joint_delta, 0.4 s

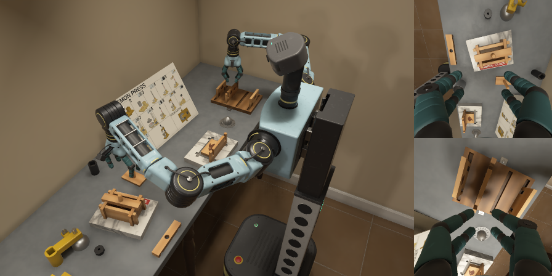R joints 119 75 -114 97 -81 93 -1, 456 -405 166, 0 1 -100, -93 -38 0, 28, tips 19 -22 131, 19 22 131, -19 22 131, -19 -22 131. L joints 113 69 -88 84 -84 114 16, 462 430 283, 0 0 -100, 100 -1 0, 70, tips 19 43 131, 19 -43 131, -19 -43 131, -19 43 131. Torso joints 663. Base. Camera -170 977 1113, 37 -65 -67, -88 -48 -1

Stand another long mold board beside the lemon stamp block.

R448492482371480448598500i500500500m500500500r500500500 L500500500500500500500499t500500500m500500500r500500500 B500500500
